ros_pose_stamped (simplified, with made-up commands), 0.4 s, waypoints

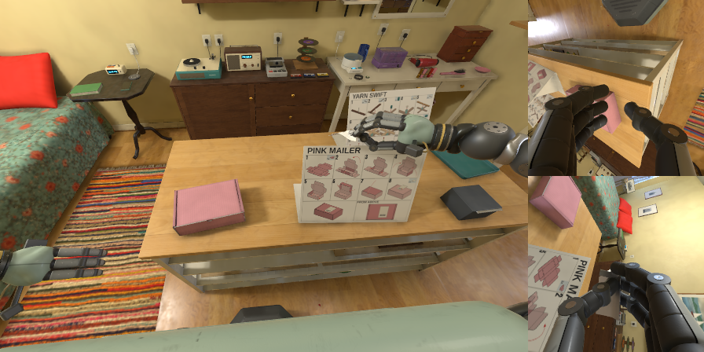R 525 -294 1202, 54 80 -27, 25 15 96, 0, tips 0 -5 144, 23 2 145, 0 8 146, -23 3 146. L 312 421 988, 21 -58 -79, 15 82 -56, 21, tips 0 20 145, 23 -18 146, 0 -18 147, -23 -18 146. Base. Head -5 50. Camera 128 -6 1527, 63 -5 -77, -8 -100 0
right_pose: {position: {x: 0.5252, y: -0.2940, z: 1.2015}, orientation: {x: 0.281, y: 0.744, z: 0.589, w: 0.140}}
right_gripper: {position: 0.0000}
right_thumb: {thumb_x: 0.0000, thumb_y: -0.0049, thumb_z: 0.1438}
right_index: {index_x: 0.0230, index_y: 0.0024, index_z: 0.1455}
right_middle: {middle_x: 0.0000, middle_y: 0.0078, middle_z: 0.1465}
right_ring: {ring_x: -0.0230, ring_y: 0.0030, ring_z: 0.1460}
left_pose: {position: {x: 0.3124, y: 0.4213, z: 0.9885}, orientation: {x: 0.040, y: 0.945, z: -0.300, w: 0.125}}
left_gripper: {position: 0.0206}
left_thumb: {thumb_x: 0.0000, thumb_y: 0.0201, thumb_z: 0.1449}
left_index: {index_x: 0.0230, index_y: -0.0179, index_z: 0.1464}
left_middle: {middle_x: 0.0000, middle_y: -0.0182, middle_z: 0.1465}
left_ring: {ring_x: -0.0230, ring_y: -0.0182, ring_z: 0.1464}
base: {forward: 0.0000, left: 0.0000, turn_left: 0.000}
head: {pan: -0.081, tilt: 0.881}

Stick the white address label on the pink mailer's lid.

right_pose: {position: {x: 0.5251, y: -0.2938, z: 1.2019}, orientation: {x: 0.284, y: 0.744, z: 0.590, w: 0.139}}
right_thumb: {thumb_x: 0.0000, thumb_y: 0.0064, thumb_z: 0.1378}
right_index: {index_x: 0.0230, index_y: 0.0024, index_z: 0.1461}
right_middle: {middle_x: 0.0000, middle_y: -0.0091, middle_z: 0.1376}
right_ring: {ring_x: -0.0230, ring_y: -0.0011, ring_z: 0.1438}
left_pose: {position: {x: 0.3122, y: 0.4210, z: 0.9887}, orientation: {x: 0.040, y: 0.945, z: -0.300, w: 0.125}}
left_gripper: {position: 0.0210}
left_thumb: {thumb_x: 0.0000, thumb_y: 0.0206, thumb_z: 0.1452}
left_index: {index_x: 0.0230, index_y: -0.0173, index_z: 0.1463}
left_middle: {middle_x: 0.0000, middle_y: -0.0185, middle_z: 0.1467}
left_ring: {ring_x: -0.0230, ring_y: -0.0180, ring_z: 0.1462}
base: {forward: 0.0000, left: -0.0004, turn_left: 0.000}
